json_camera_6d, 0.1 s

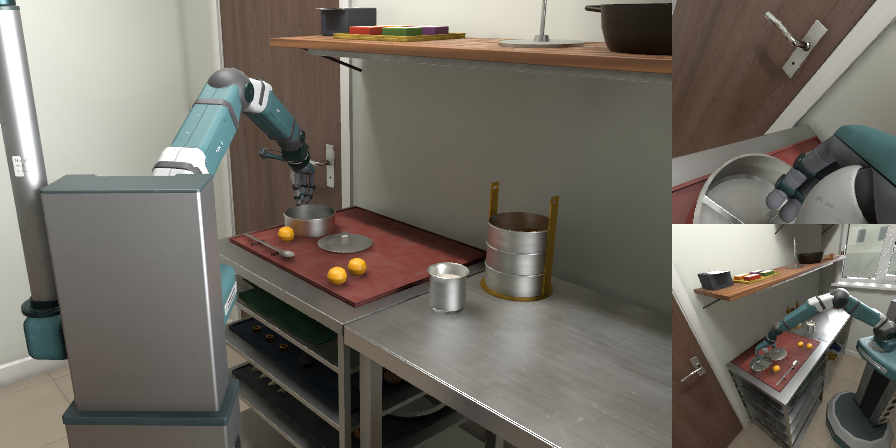R -99 -71 1876, -7 93 35, 42 -29 86, 14, tips 15 32 125, 21 61 125, 4 62 125. Base. Camera 636, -2 -95 -32
{"arm": {"position": [-0.099, -0.071, 1.876], "rotation": [-0.903, -0.208, 0.376, 0.424, -0.293, 0.857], "gripper": 0.014, "thumb": [0.015, 0.032, 0.125], "index": [0.021, 0.061, 0.125], "middle": [0.004, 0.062, 0.125]}, "base": [0.000, 0.000, 0.000]}

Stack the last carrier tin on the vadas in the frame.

{"arm": {"position": [-0.096, -0.066, 1.887], "rotation": [-0.903, -0.208, 0.377, 0.425, -0.293, 0.856], "gripper": 0.014, "thumb": [0.015, 0.032, 0.125], "index": [0.021, 0.062, 0.125], "middle": [0.004, 0.062, 0.125]}, "base": [0.000, 0.000, 0.000]}
